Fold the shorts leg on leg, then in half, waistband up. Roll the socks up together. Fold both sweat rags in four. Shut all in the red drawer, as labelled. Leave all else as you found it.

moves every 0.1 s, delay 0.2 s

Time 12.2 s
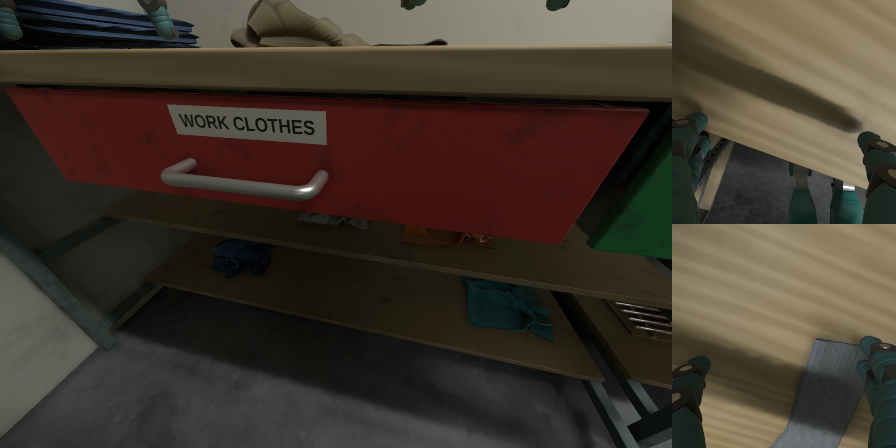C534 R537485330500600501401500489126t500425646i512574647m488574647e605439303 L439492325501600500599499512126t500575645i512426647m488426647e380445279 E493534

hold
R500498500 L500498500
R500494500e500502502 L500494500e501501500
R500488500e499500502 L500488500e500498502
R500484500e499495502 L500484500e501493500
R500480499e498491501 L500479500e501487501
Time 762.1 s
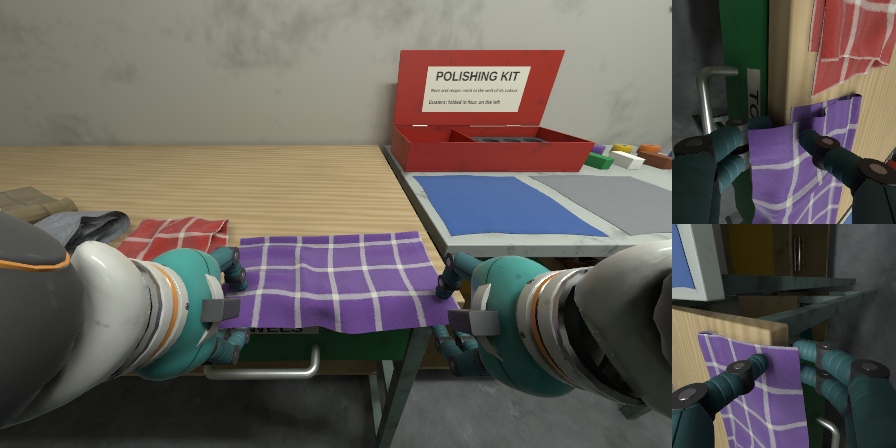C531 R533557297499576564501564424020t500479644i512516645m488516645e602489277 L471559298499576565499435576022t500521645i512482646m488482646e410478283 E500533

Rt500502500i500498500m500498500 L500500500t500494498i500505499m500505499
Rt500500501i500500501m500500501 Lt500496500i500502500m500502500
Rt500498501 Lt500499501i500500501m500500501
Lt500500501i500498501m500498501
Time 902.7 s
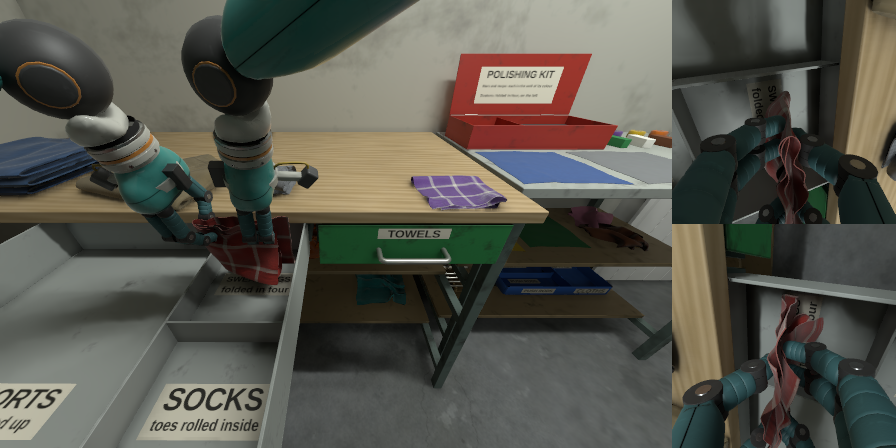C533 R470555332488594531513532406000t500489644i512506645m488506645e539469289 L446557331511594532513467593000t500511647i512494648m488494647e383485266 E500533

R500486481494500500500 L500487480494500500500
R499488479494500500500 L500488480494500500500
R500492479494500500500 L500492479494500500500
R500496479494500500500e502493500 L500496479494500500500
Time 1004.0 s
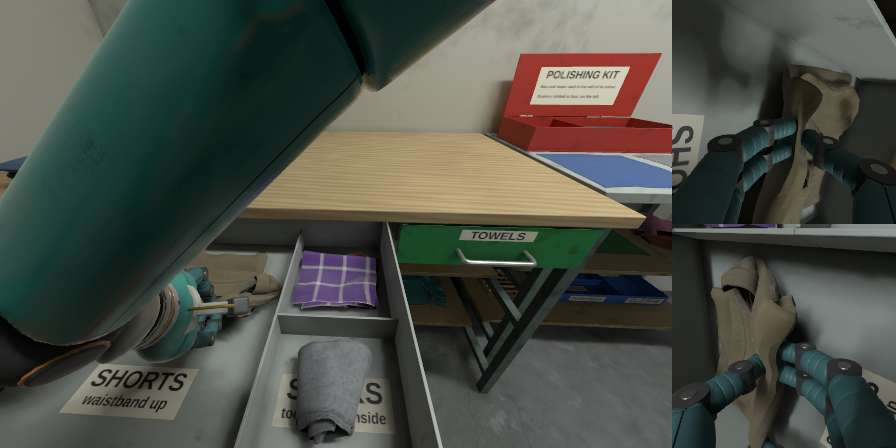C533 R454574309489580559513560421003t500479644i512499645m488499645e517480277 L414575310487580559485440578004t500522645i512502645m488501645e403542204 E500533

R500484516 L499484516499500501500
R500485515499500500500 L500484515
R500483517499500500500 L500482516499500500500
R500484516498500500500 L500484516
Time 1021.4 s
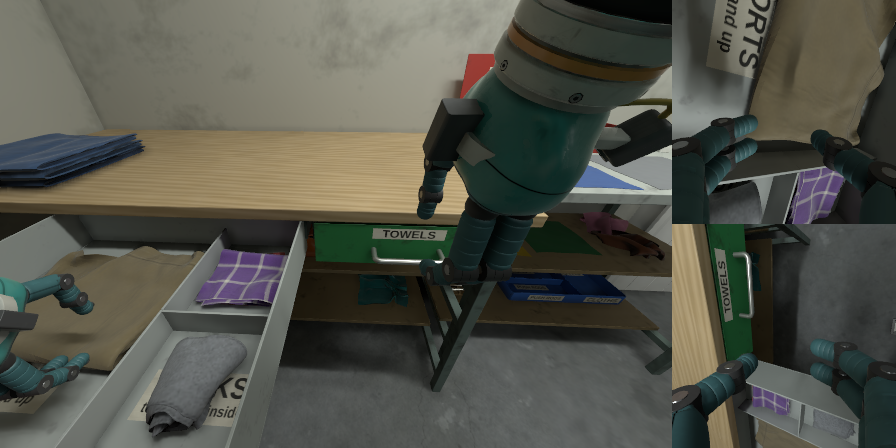C533 R524537303497590543502543410046t500468645i512531646m488531646e584437284 L417574299486586549485449585046t500532645i512469647m488468646e371514220 E500533

L490473492505510499500m500501500
L488473488505512498500t500491498i500507498m500506498
L489476486505513498500t500497500i500503500m500502500
L490481484506509499500t500492498i500507499m500507499
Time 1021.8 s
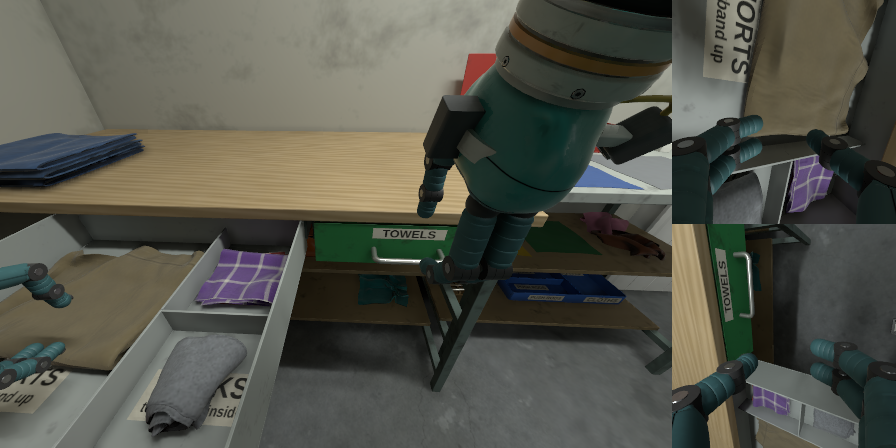C533 R524536303497590543502543410046t500468645i512531646m488531646e584437284 L413566297492584554493446584038t500528645i512474647m488473646e364500217 E500533

L491485480508504499500t500503501i500497501m500499501
L491489476509502499500m500498501
L490491473509501500500e501471475
L490492471509500500500e502472476
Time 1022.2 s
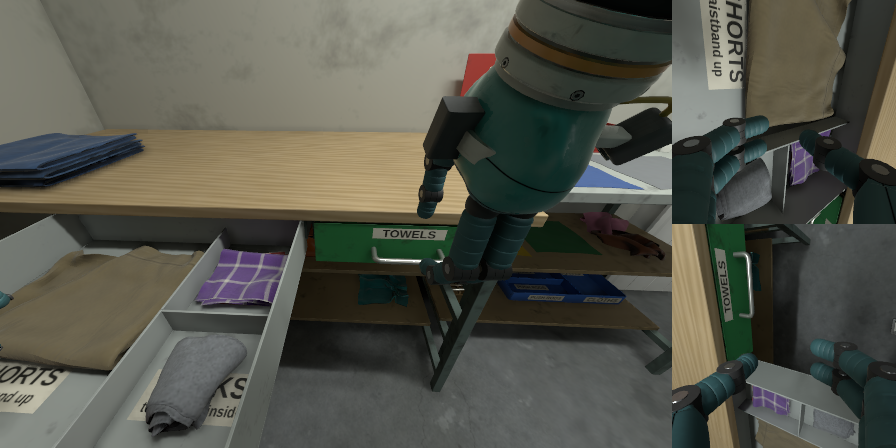C533 R525536303497590543502543410046t500468645i512531646m488531646e584437284 L409557290501579562502438578027t500522644i512479646m488478646e359479208 E500533

L493494469508500499500e503481468
L494496469507500499500e505492460
L493498473507499501500e504490475
L494500477506499501500e501479505
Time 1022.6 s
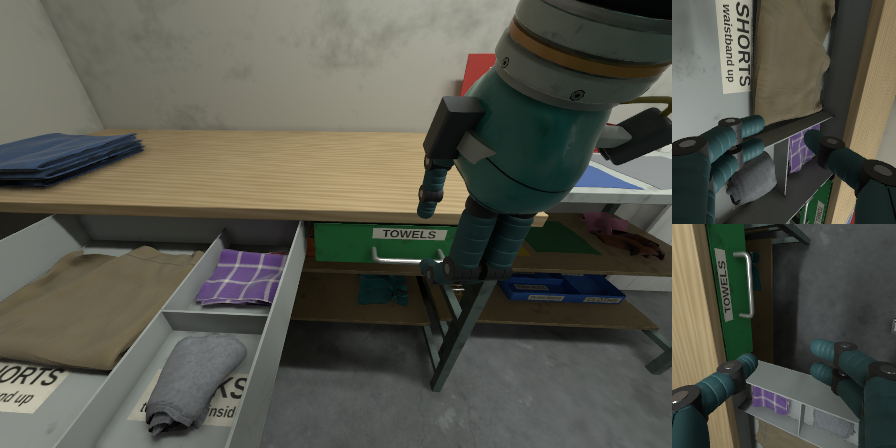C533 R525536303497590543502543410046t500468645i512531646m488531646e584437284 L406553278503570572502428570034t500526645i512475647m488475647e360467196 E500533

L497501478506500500500e501484504
L499501474507501499500e505500474
L499504468508500499500e510513450
L498507466509500500500e516518442
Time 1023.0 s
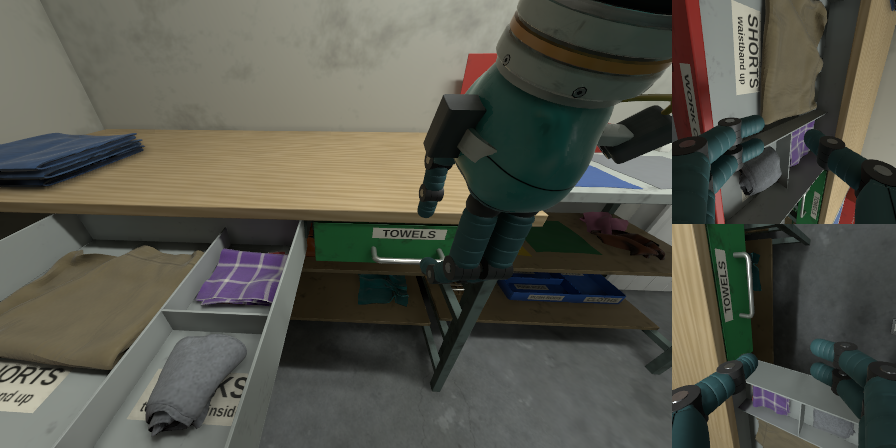C533 R526531293497590543502543410046t500468645i512531646m488531646e586432274 L405547256503561579502421561034t500526645i512475647m488475647e363457178 E500533

L498511467508500500500
L499514471507500500500
L500515475506500500500
L500520478501501500500
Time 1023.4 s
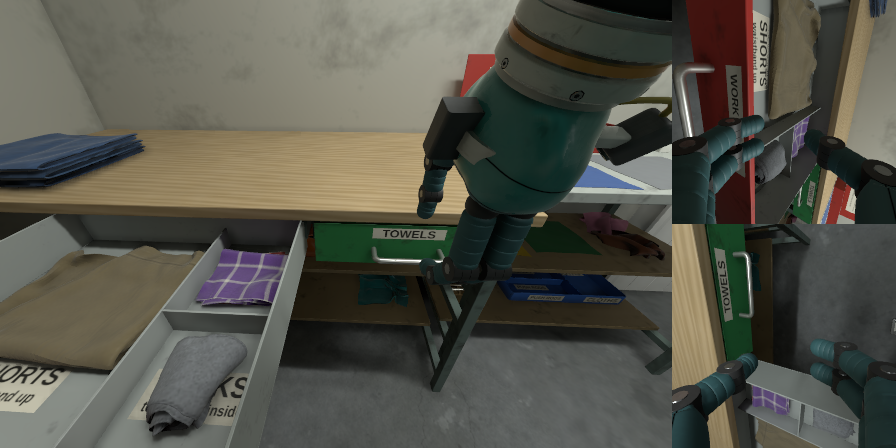C533 R525537303497590543502543410046t500468645i512531646m488531646e584437284 L403555254502552585501415552034t500526645i512475647m488475647e367468169 E500533

L500524482496501500500
L499528487495500500500
L499530491495500501500
L500531497493500501500
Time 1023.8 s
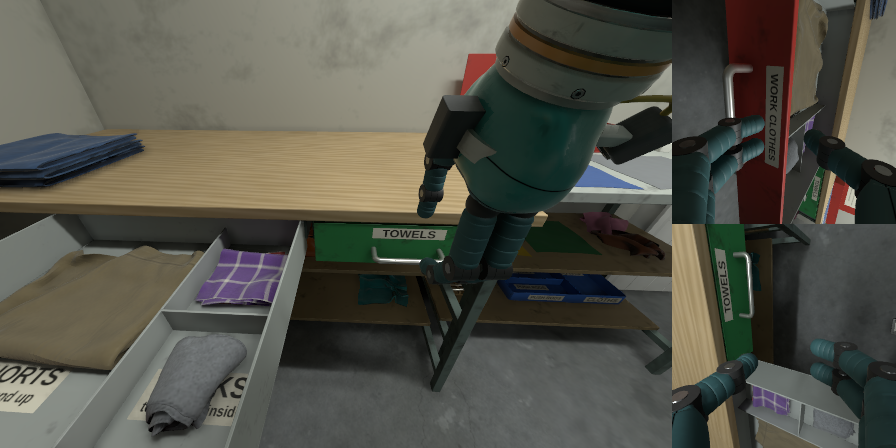C533 R524536303497590543502543410046t500468645i512531646m488531646e584437284 L403565243503551586501414551034t500526645i512475647m488475647e373476158 E500533

L500528503492500500500
L500522506494501500500
L500516506495501500500
L500508504497500500500
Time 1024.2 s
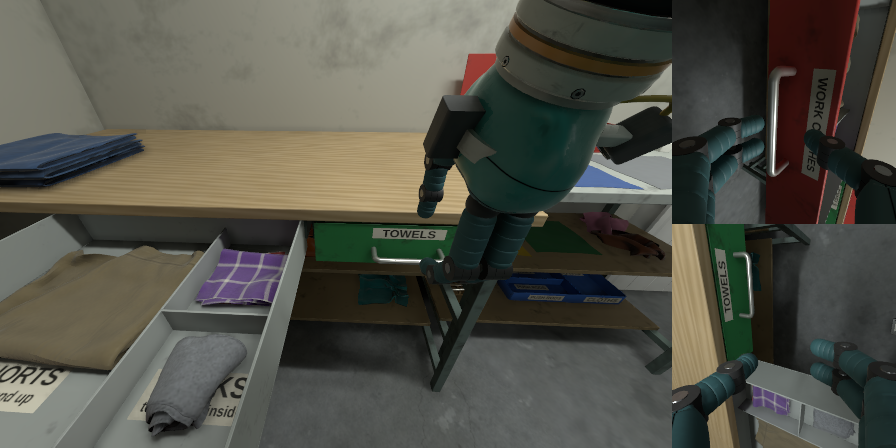C533 R524536303497590543502543410046t500468645i512531646m488531646e584437284 L403578242503559581502419559034t500526645i512475647m488475647e374485159 E500533

hold
L500500500
hold
L500501501t500497500i500503500m500503500
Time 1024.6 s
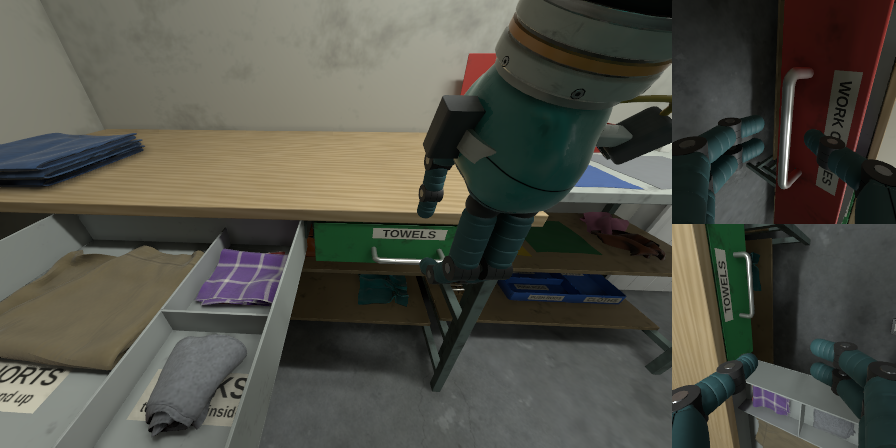C533 R526531293497590543502543410046t500468645i512531646m488531646e586432274 L404576234503561579502421561034t500526645i512475647m488475647e375481151 E500533

L499503506t500495499i500504499m500504499
L499506511t500497500i500503500m500503500
L500508513t500494499i500505499m500505499
L501510514t500488496i500510497m500510497
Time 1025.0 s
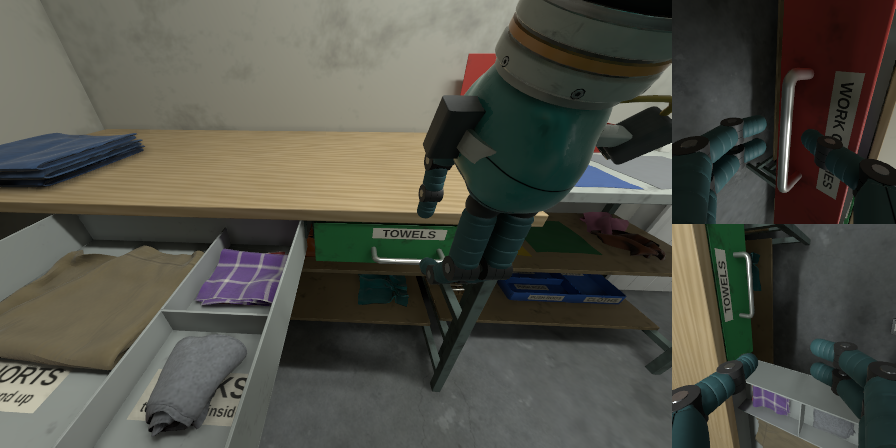C533 R526531293497590543502543410046t500468645i512531646m488531646e586432274 L404577236503561579502421561029t500523645i512477646m488477646e374482151 E500533

L500509513t500501501i500500501m500500501
L500508510i500497501m500497501
L500505507
L500503504
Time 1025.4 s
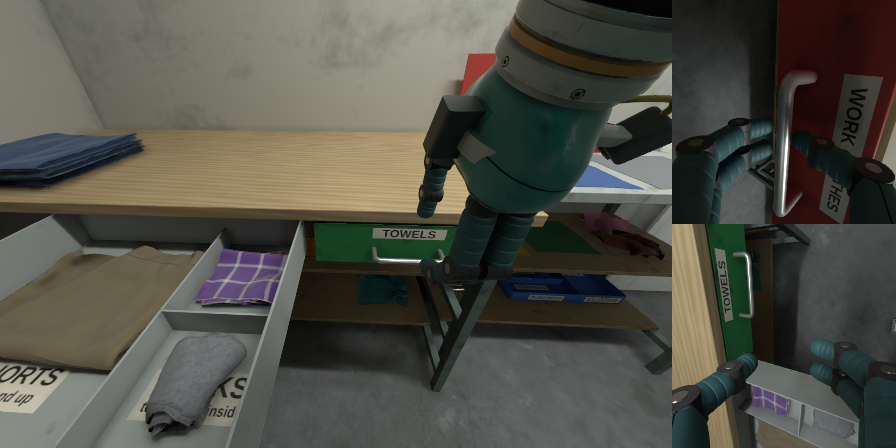C533 R526531293497590543502543410046t500468645i512531646m488531646e586432274 L404581241503561579502421561018t500518644i512482646m488482646e374488155 E500533

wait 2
Lt500499500m500501500
Lt500495500i500505500m500505500
hold
Lt500495500m500505500
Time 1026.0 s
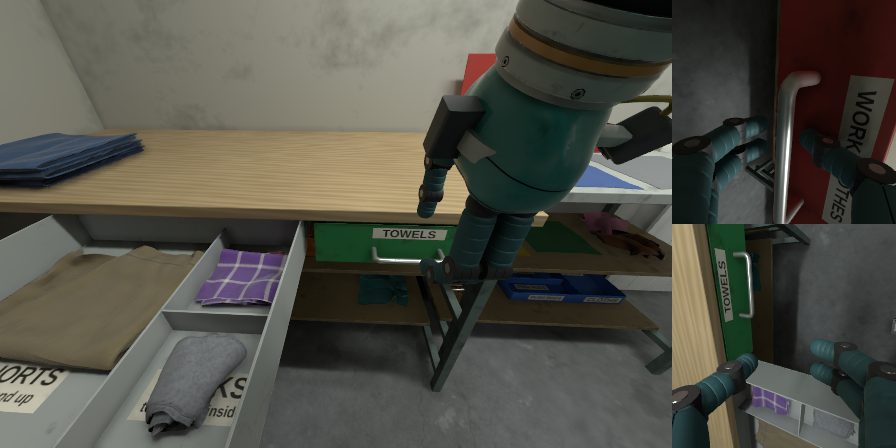C533 R526531293497590543502543410046t500468645i512531646m488531646e586432274 L404582243503562579502421562027t500523646i512478646m488478646e374490156 E500533

Lt500495500i500505500m500505500
Lt500495500i500505500m500505500
Lt500495500i500505500m500505500
Lt500495500i500505500m500505500
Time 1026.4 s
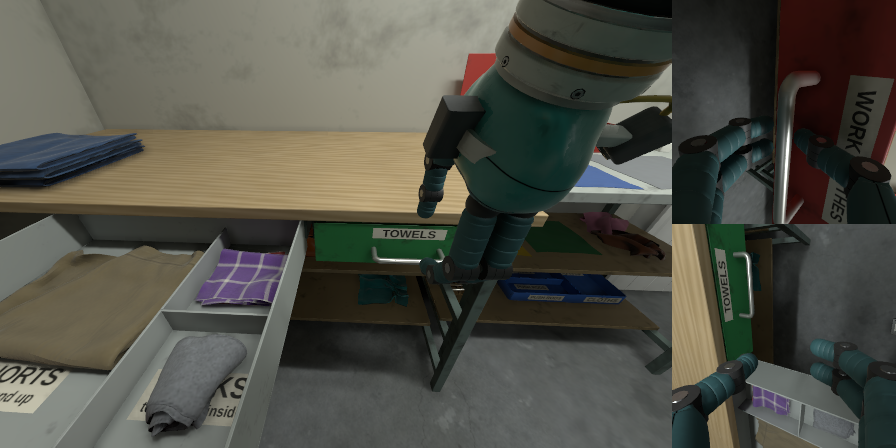C533 R526531293497590543502543410046t500468645i512531646m488531646e586432274 L404582243503562579502421562016t500517646i512484646m488484647e374490156 E500533

Lt500495500i500505500m500505500
Lt500495500i500505500m500505500
Lt500495500i500505500m500505500
Lt500496500i500505500m500505500
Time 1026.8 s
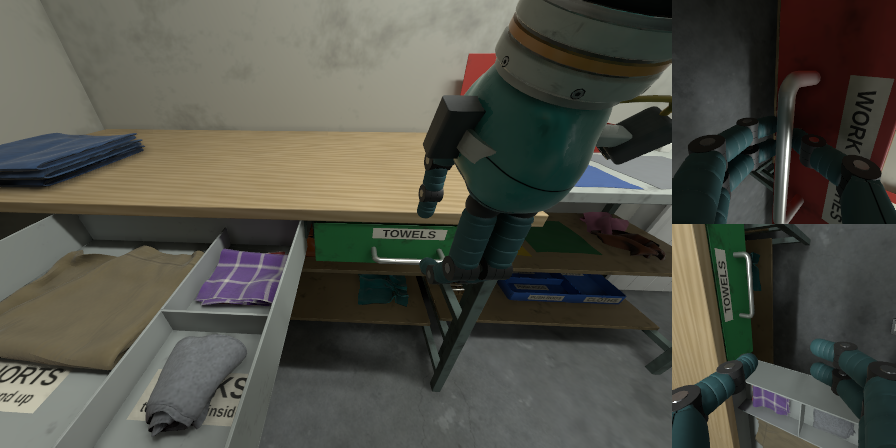C533 R526531293497590543502543410046t500468645i512531646m488531646e586432274 L404582243503562579502421562002t500510646i512490647m488490647e374490156 E500533

Lt500496498i500502499m500502499
Lt500489494i500507496m500507496
Lt500481488i500513492m500513492
Lt500477485i500516491m500516491
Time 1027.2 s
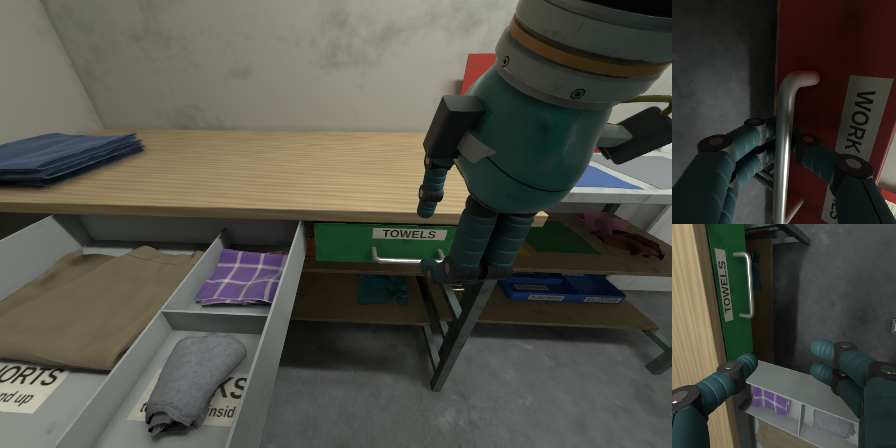C533 R526531293497590543502543410046t500468645i512531646m488531646e586432274 L404582243503562579502421562000t500507646i512494647m488495647e374490156 E500533

L500501500t500479486i500514492
L500501501t500479487i500514493
L500500504m500514493
L500500507
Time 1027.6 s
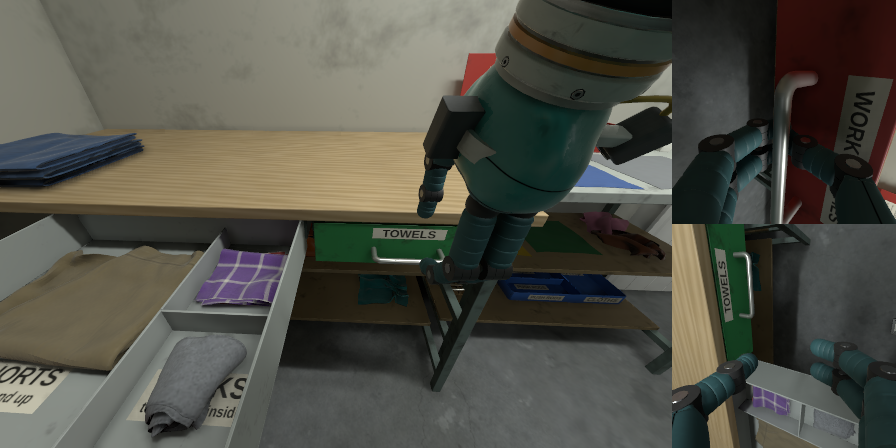C533 R526531293497590543502543410046t500468645i512531646m488531646e586432274 L404582243503561579502421561000t500503643i512498644m488498644e374490157 E500533

L500500509
L500500511
L500500513
L501499515
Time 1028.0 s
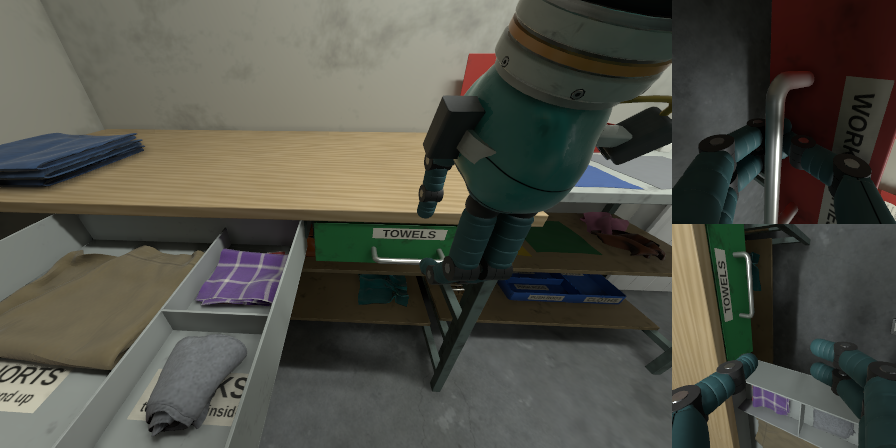C533 R526531293497590543502543410046t500468645i512531646m488531646e586432274 L404582246503562579502421562000t500501642i512498644m488498644e373491159 E500533

L501499522t500486491i500512494m500512494
L501499530t500490494i500509496m500509496
L501499534t500494497i500506498m500506498
L501499535t500498499i500503499m500503499
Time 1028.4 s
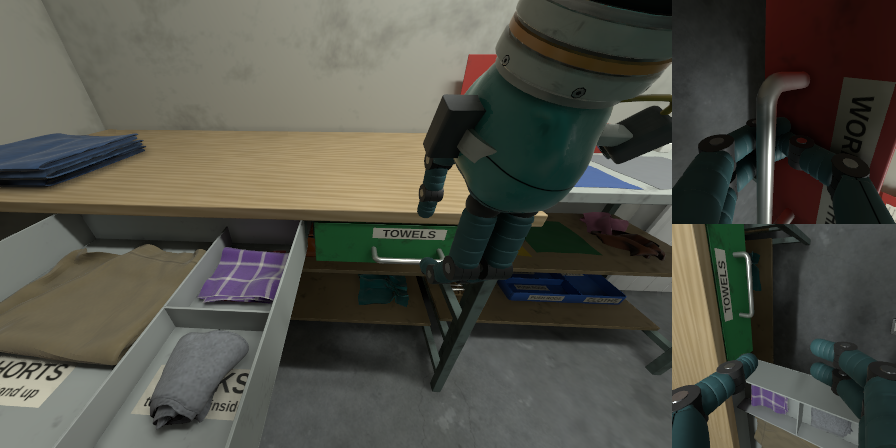C533 R524536303497590543502543410046t500468645i512531646m488531646e584437285 L403587260503562578502422562000t500500642i512497644m488497644e370497174 E500533

L501499537t500502501i500500501m500501500
L500499538m500501500
L500499539t500503502
L500499539
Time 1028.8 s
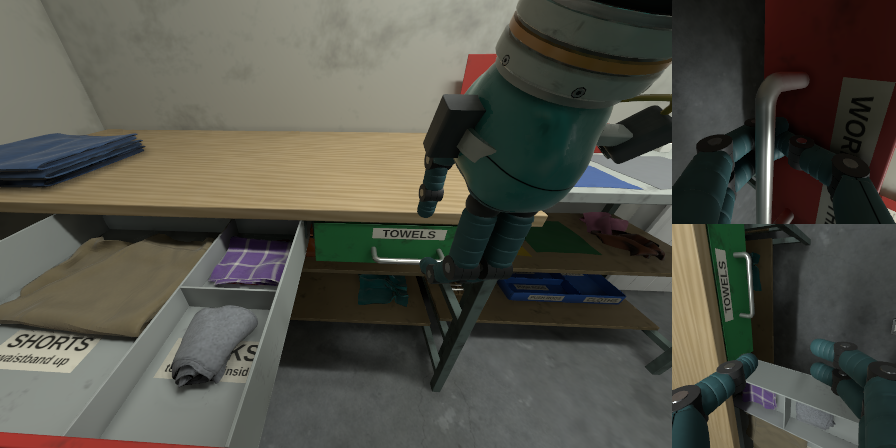C533 R524536303497590543502543410046t500468645i512531646m488531646e584437284 L404587271503562578502422562000t500499641i512495645m488495645e367500183 E500533

L500499539i500502499
L499499539
L499499539
L499499538
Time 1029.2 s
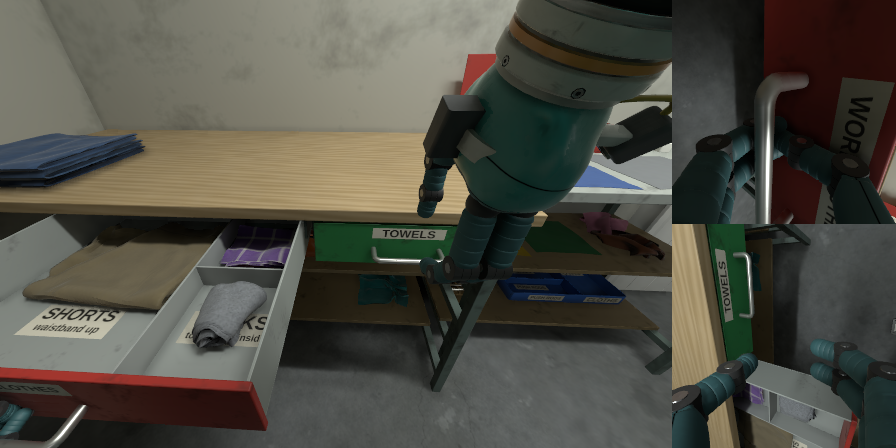C533 R524536303497590543502543410046t500468645i512531646m488531646e584437284 L404587284503563578502422562000t500499641i512494646m488494645e366504194 E500533

L499499536501499501500
L498499533
L498499526
L497499517
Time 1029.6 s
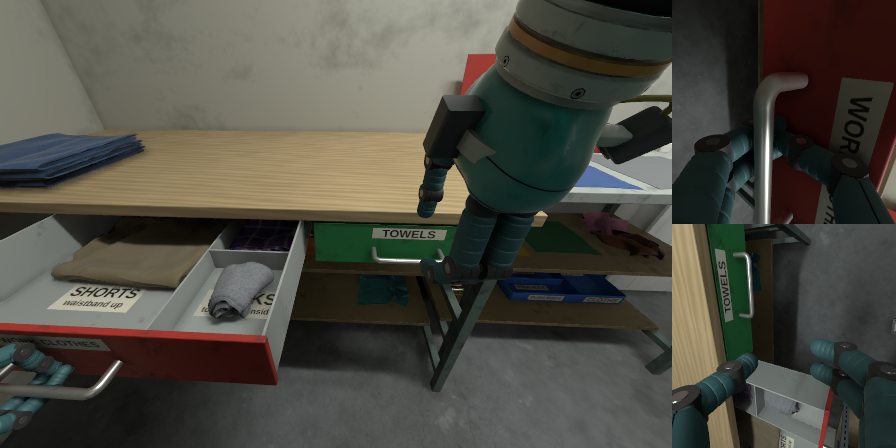C533 R524536303497590543502543410046t500468645i512531646m488531646e584437284 L405588297503563578502422563000t500499641i512494645m488494645e366506204 E500533

hold
hold
hold
hold
hold
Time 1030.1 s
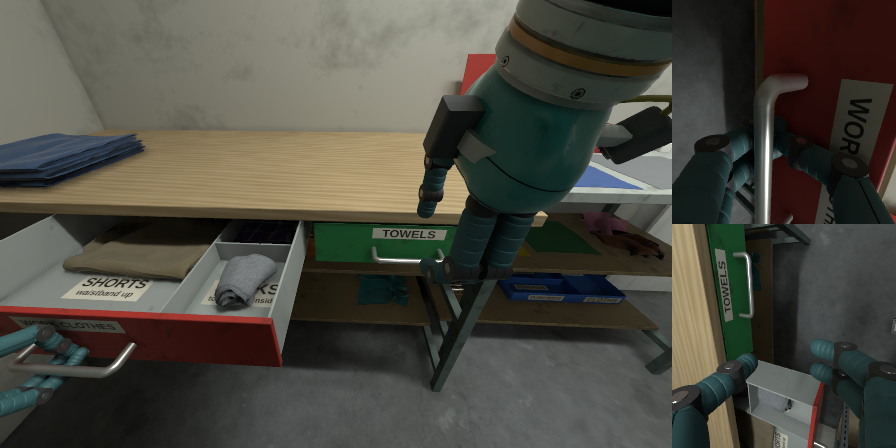C533 R524536303497590543502543410046t500468645i512531646m488531646e584437284 L405588301503563578502422563000t500498641i512494645m488493646e366507208 E500533

hold
L498499511
L498499517
L498499523
L498498529
L498498533
L498498536
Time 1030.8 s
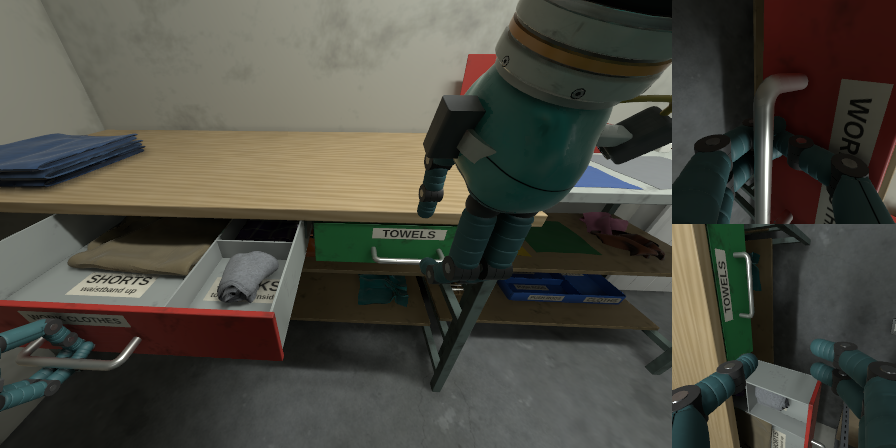C533 R524536303497590543502543410046t500468645i512531646m488531646e584437284 L405588305503563578502422563000t500498641i512494645m488493646e366508211 E500533

L498498538
L498498539
L498497540
L497497540
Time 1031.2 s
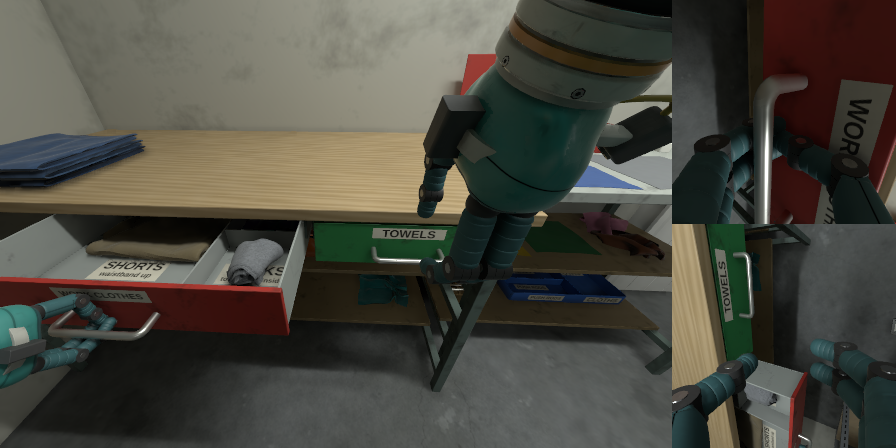C533 R524536303497590543502543410046t500468645i512531646m488531646e584437284 L406588316503563578502422563000t500498641i512493646m488493646e368509220 E500533

L497497539
L498497539
L498497539
L498496538
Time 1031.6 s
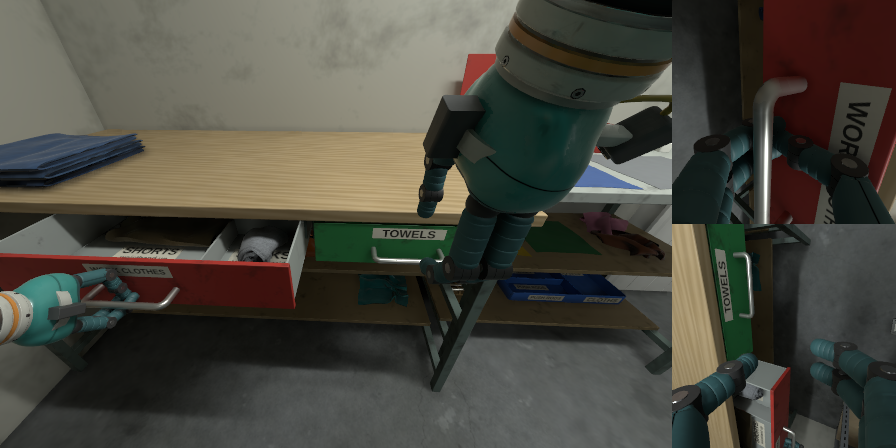C533 R524536303497590543502543410046t500468645i512531646m488531646e584437284 L406588329503563578502422563000t500498641i512493646m488493646e371510230 E500533

L498496536
L498496534
L498496531
L498496527502499500500
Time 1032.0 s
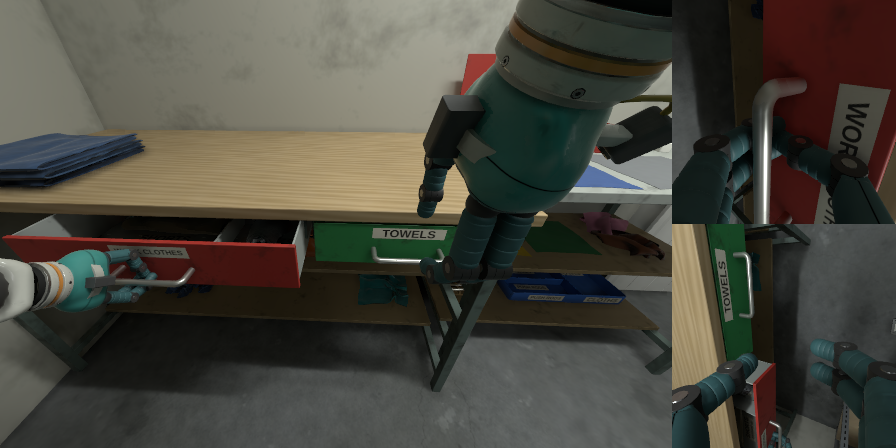C533 R524536303497590543502543410046t500468645i512531646m488531646e584437284 L406588341503563578502422563000t500498641i512493646m488493646e375511240 E500533

L497496523
L498496519
L498496516
hold
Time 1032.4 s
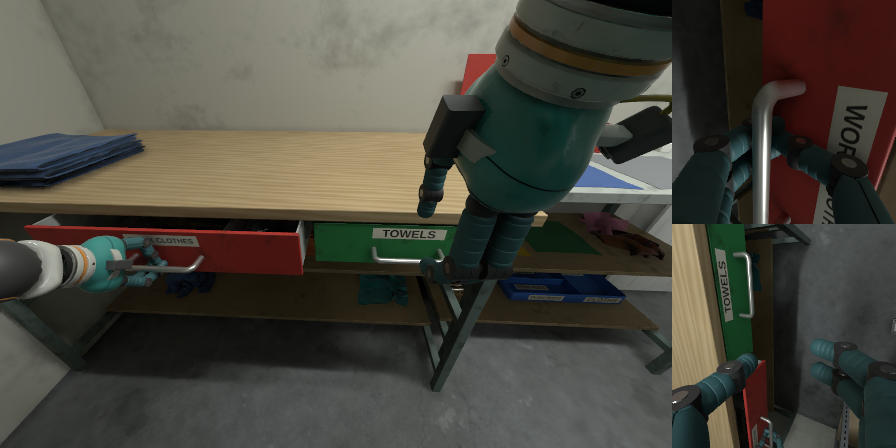C533 R524536303497590543502543410046t500468645i512531646m488531646e584437284 L406588349503563578502422563000t500498641i512493646m488492646e378511246 E500533

hold
L498497508
hold
hold
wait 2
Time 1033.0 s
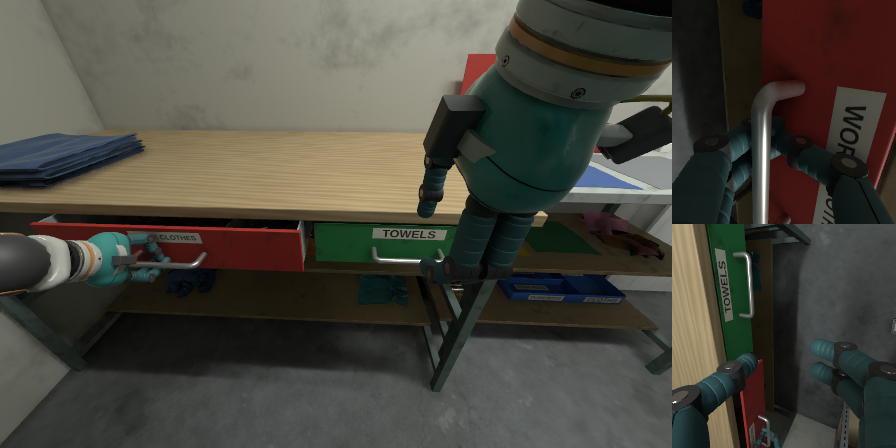C533 R525536303497590543502543410046t500468645i512531646m488531646e584437284 L406587351503563578502422563000t500498641i512493646m488492646e379511248 E500533

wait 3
L498497510
L498497511
L498497512
L498497512
L498497512
L498496512
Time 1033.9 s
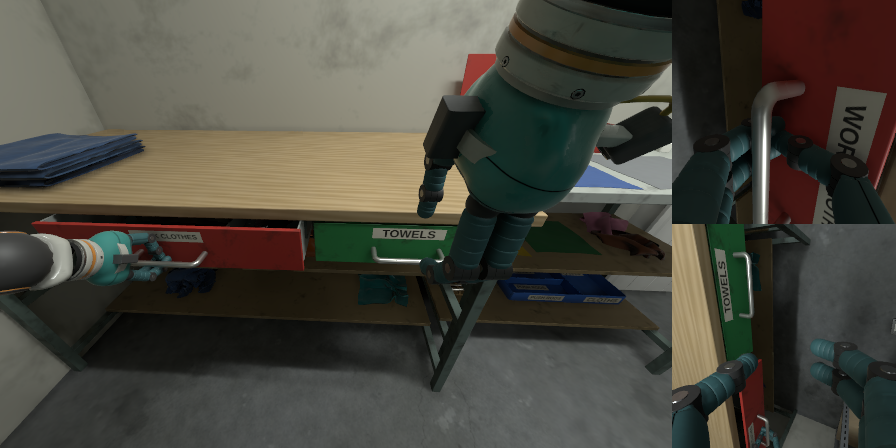C533 R524536303497590543502543410046t500468645i512531646m488531646e584437284 L406587352503563578502422563000t500498641i512493646m488492646e380511249 E500533

L498496512
L498496512
L498496512
L498496512
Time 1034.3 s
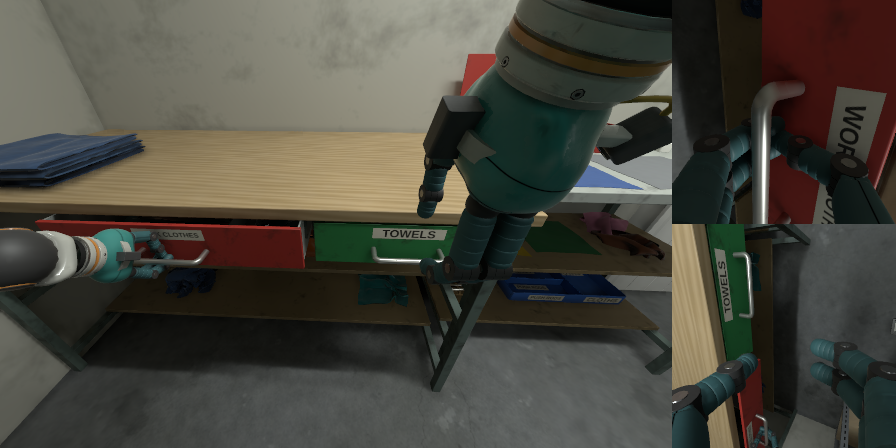C533 R524536303497590543502543410046t500468645i512531646m488531646e584437284 L406587354503563578502422563000t500498641i512493646m488492646e380511250 E500533

L498496512
L498496511
L498496511
L498496512
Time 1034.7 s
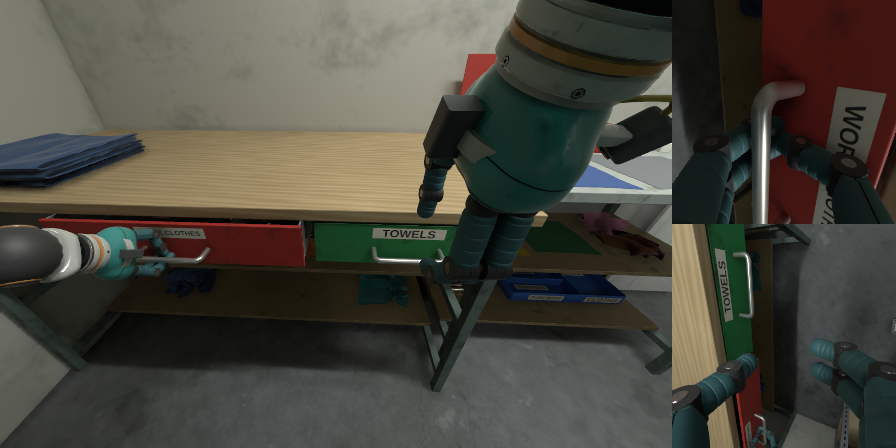C533 R524536303497590543502543410046t500468645i512531646m488531646e584437284 L407587355503563578502422563000t500498641i512493646m488492646e381511252 E500533

L498496512
L498496512
L498496512
L498496512
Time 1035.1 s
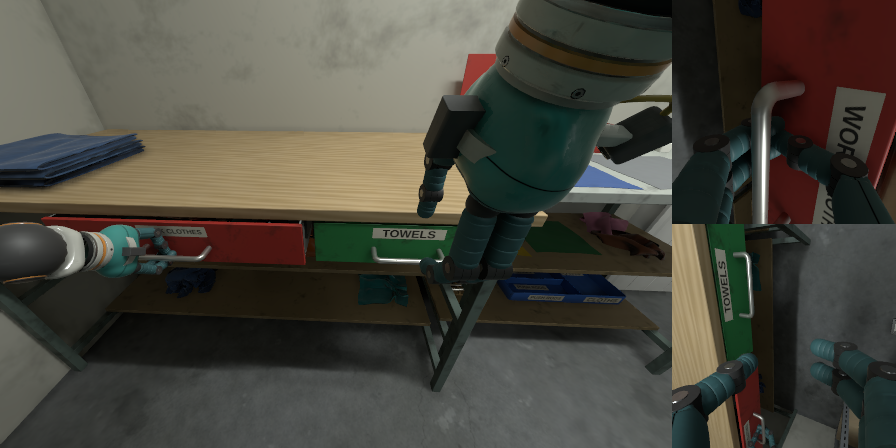C533 R524536303497590543502543410046t500468645i512531646m488531646e584437284 L407587357503563578502422563000t500498641i512493646m488492646e382510253 E500533

L498496512
L498496512
L498496512
L499497511
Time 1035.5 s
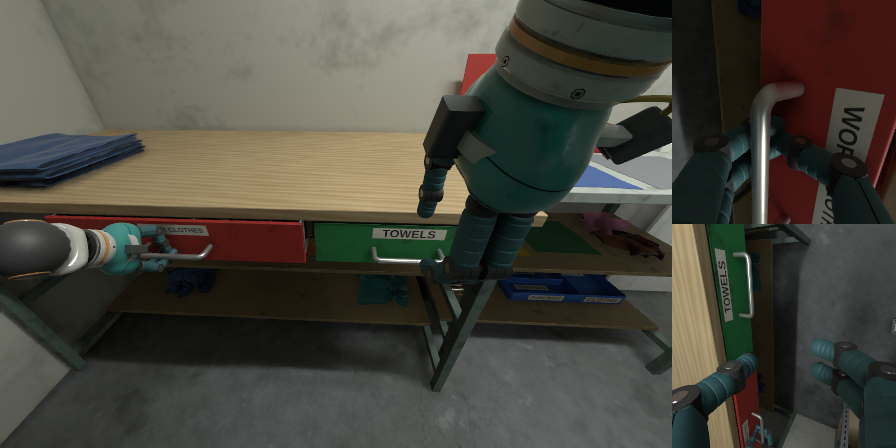C533 R524536303497590543502543410046t500468645i512531646m488531646e584437284 L406587358503563578502422563000t500498641i512493646m488492646e383510254 E500533

L499497511
L499497511
L499497512
L499497512
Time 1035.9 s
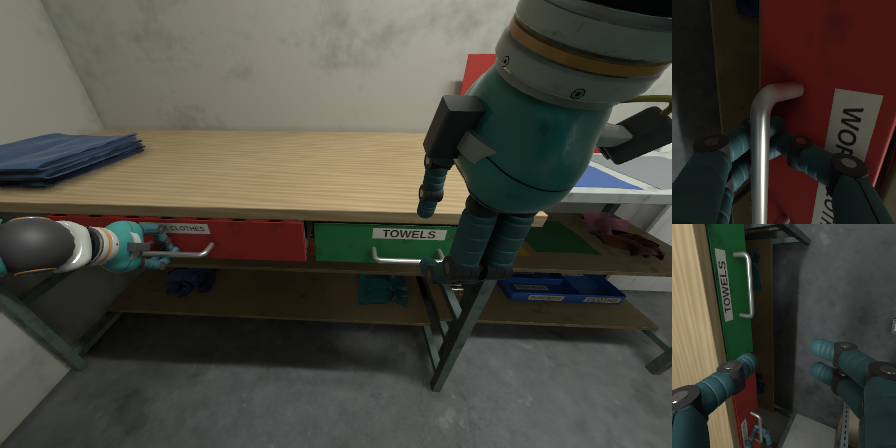C533 R524536303497590543502543410046t500468645i512531646m488531646e584437284 L406587360503563578502422563000t500498641i512493646m488492646e384510255 E500533

L499496512
hold
hold
L498497512
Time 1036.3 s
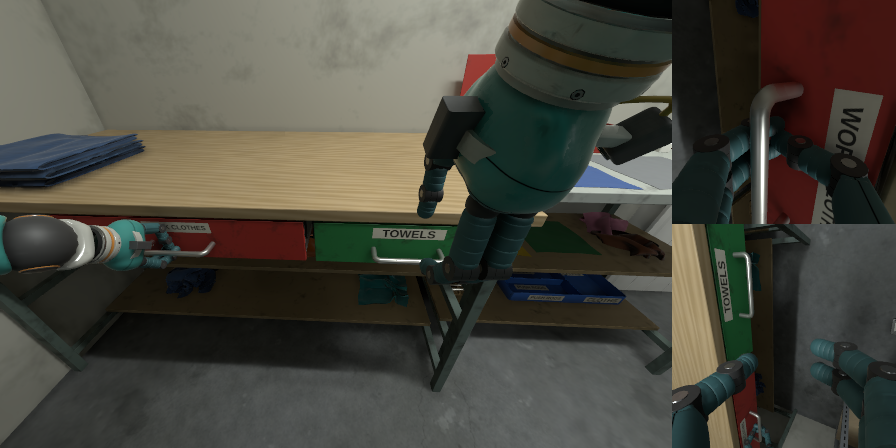C533 R524536303497590543502543410046t500468645i512531646m488531646e584437285 L406587361503563578502422563000t500497641i512492646m488491646e384510257 E500533

L498497509
L498498503
L498499498
L499499493
L499499491t500502501i500504499m500504499
